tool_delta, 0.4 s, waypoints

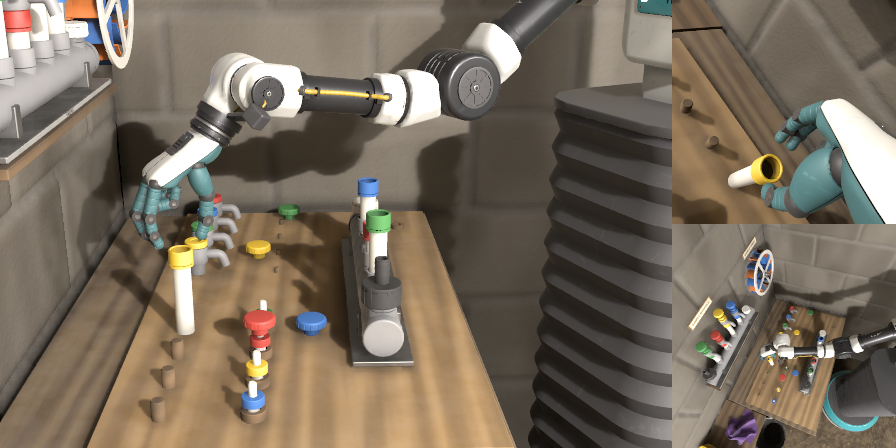R -214 393 1082, 0 100 0, -90 0 -44, 46, tips 15 16 124, 24 77 126, 6 77 125, -10 40 66, -21 39 59. Base. Camera 552, 0 33 94, 100 0 0

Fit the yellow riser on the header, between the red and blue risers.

R498499522500500500492t500506500i500493500m500494500r500500500l500500499 B500500500
